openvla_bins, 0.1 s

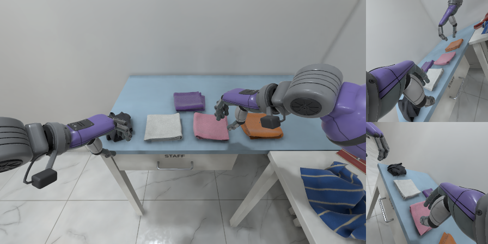R 124 -2 456, -11 60 79, -56 -70 45, 27, tips 15 26 124, 21 67 125, 4 68 125, -13 68 122. L -177 63 429, 18 51 84, -55 76 -35, 39, tips 15 -20 125, 21 -74 125, 4 -74 126, -13 -75 121. Base. Head 0 43. Camera 1281, 0 -73 -68

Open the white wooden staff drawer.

128 128 128 128 128 128 70 128 128 128 128 128 128 128 128 128 128 128 128 135 138 130 135 127 120 106 128 128 128 128 128 128 128 128 128 128 128 128 128 128 128 128 128
